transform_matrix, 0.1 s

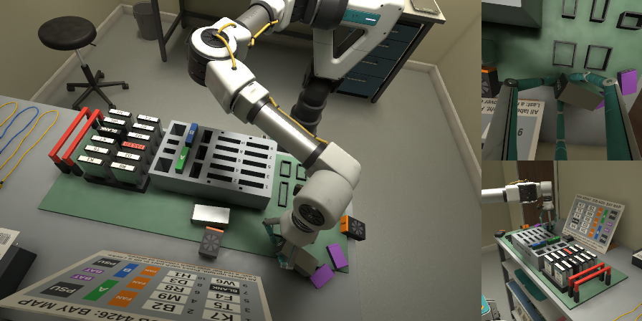R 666 -104 866, 0 0 -100, 41 91 0, 40, tips 0 -23 198, 26 11 199, -27 12 199. Base. Camera 870 -250 1538, -56 -1 -83, -16 98 10
matrix: -0.911 0.412 0.003 0.666 0.412 0.911 -0.001 -0.104 -0.003 0.001 -1.000 0.866; gripper: 0.040; thumb: 0.000 -0.023 0.198; index: 0.026 0.011 0.199; middle: -0.027 0.012 0.199
base: 0.000 0.000 0.000

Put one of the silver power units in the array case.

matrix: -0.911 0.412 0.003 0.667 0.412 0.911 -0.001 -0.102 -0.003 0.000 -1.000 0.894; gripper: 0.025; thumb: 0.000 -0.023 0.197; index: 0.016 0.010 0.197; middle: -0.017 0.010 0.196
